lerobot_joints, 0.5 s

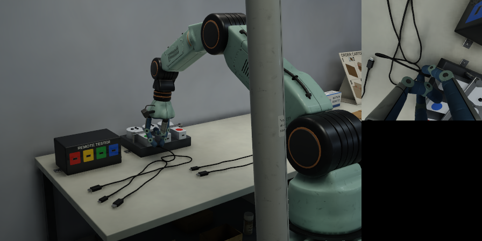R joints 4 46 65 8 61 0, 615 -17 64, 0 10 -99, 99 -12 -1, 19, tips 0 28 102, 11 3 148, -13 5 149. Torso joints 258. Base. Camera -467 661 525, 78 -56 -29, -58 -82 1
{"j1.pos": 3.9, "j2.pos": 45.6, "j3.pos": 64.9, "j4.pos": 7.5, "j5.pos": 61.4, "j6.pos": -0.4, "grip.pos": 14, "thumb_x.pos": 0.0, "thumb_y.pos": 28.3, "thumb_z.pos": 101.8, "index_x.pos": 10.6, "index_y.pos": 2.6, "index_z.pos": 147.6, "middle_x.pos": -12.8, "middle_y.pos": 4.8, "middle_z.pos": 149.1, "t1.pos": 258.3, "forward.pos": 0.0, "left.pos": 0.0, "turn_left.pos": 0.0}

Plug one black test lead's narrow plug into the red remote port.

{"j1.pos": 4.0, "j2.pos": 45.4, "j3.pos": 65.5, "j4.pos": 8.5, "j5.pos": 59.3, "j6.pos": -1.7, "grip.pos": 3, "thumb_x.pos": 0.0, "thumb_y.pos": 28.3, "thumb_z.pos": 102.6, "index_x.pos": -3.9, "index_y.pos": 1.5, "index_z.pos": 140.7, "middle_x.pos": 1.8, "middle_y.pos": 3.5, "middle_z.pos": 142.7, "t1.pos": 258.3, "forward.pos": -0.1, "left.pos": -0.2, "turn_left.pos": 0.0}
